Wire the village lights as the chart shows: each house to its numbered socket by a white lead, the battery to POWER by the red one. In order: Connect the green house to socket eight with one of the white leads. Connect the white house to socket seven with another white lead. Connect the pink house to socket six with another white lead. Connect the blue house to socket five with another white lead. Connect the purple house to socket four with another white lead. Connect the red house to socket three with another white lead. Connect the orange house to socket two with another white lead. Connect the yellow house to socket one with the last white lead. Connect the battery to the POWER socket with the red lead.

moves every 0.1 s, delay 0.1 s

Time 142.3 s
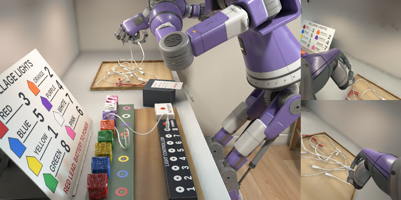C524 R485579624501600492402500481000t517537605i519556608m506545563r489543556e578544655 L473555536454574549570496572001t517465607i519444609m506455563r490457555e521551464

R498451459492504499500e476481502 L507489462500492500500e506495477
R498455459492504499500e470498495 L506494462500492500500e508492473
R497456457491504499500e463511488 L505498462500492499500e510490470
R497457452490504499500 L504503461500492500500e515494469
R497462449490505499500 L504509462500493500500e519500470
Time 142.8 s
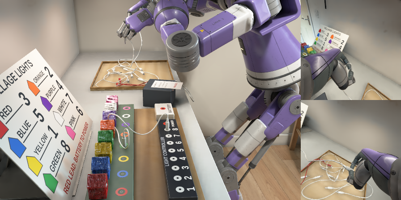C524 R484552600503597477401500489000t517537605i519556608m506545563r489543556e559539653 L476550514447574542558496581001t517465607i519444609m506455563r490457555e527547447

R497466444489505499500 L504515462499493500500e522504471
R497471441488505500500 L503519463499493500500e524506472
R497481439488505500500 L502522465499493500500e526506474
R497490439487506500500 L501524467499494500500e527505476
R497500438486506500500 L501526469499495500500e527505477
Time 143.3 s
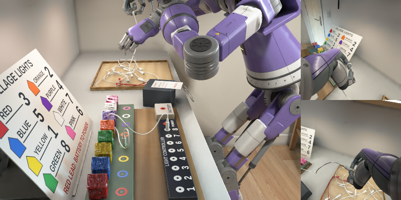C524 R482538572501591459400500498000t517537605i519556608m506545563r489543556e539543640 L477558497442574535548497588001t517465607i519444609m506455563r490457555e537550436

R497511437486506501500 L501530470499495500500e527505479
R498520439487506501500 L500531472499495501500e526504482
R498527442487505501500 L500531473498495501500e524503484
R498535444487505501500e501543461 L501529470498495501500e524501485
R499541447488505502500e510547462 L502525468498495501500e524498484
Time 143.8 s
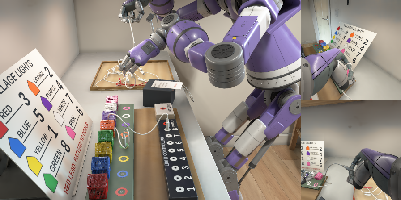C524 R480546537495578438400500509000t517537605i519556608m506545563r489543556e528559618 L477575480439574527540500592001t517465607i519444609m506455563r490457555e553552424

R499546450488505502500 L503518464498494501500e524493483
R499549453489504502500 L504513462498494501500e523489484
R498551457490504502500 L504515466498495501500
R499553460490504502500 L503521473498496501500
R499551464491504502500 L502526484
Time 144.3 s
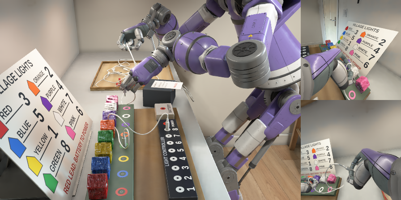C524 R480566514489566426401500515000t517537605i519556608m506545563r489543556e536576604 L479583463435574519532503595001t517465607i519444609m506455563r490457555e562548418

R499543470493503502500 L501525494
R499529481496502501500 L500518500
R499512494 L500506501
hold
R500501501500500500500
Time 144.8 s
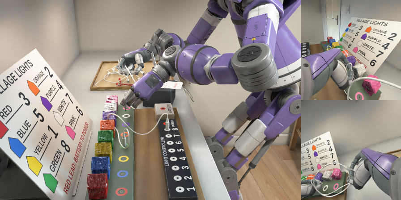C524 R479583501484557420402500519000t517537605i519556608m506545563r489543556e546586595 L479592459435574517530504595001t517465607i519444609m506455563r490457555e565550418

R500501501
hold
hold
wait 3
R499500501
hold
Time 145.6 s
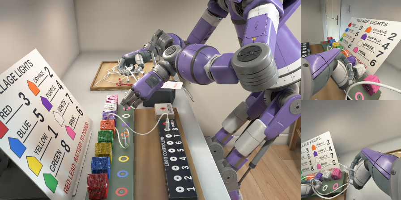C524 R479583501484557420402500519000t517537605i519556608m506545563r489543556e547586595 L479592459435574517530504595001t517465607i519444609m506455563r490457555e565550418

hold
hold
L500505500501500500500
L500510500
L500512500501500500500
L500510499
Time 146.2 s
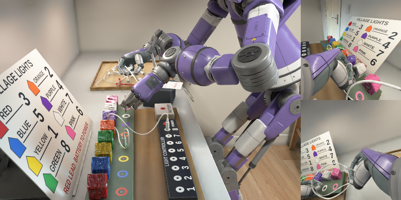C524 R479583501484557420402500519000t517537605i519556608m506545563r489543556e547586595 L479594459435574518530503595001t517465607i519444609m506455563r490457555e565551418

L500508499
L500506500
hold
L500502500
R500500500
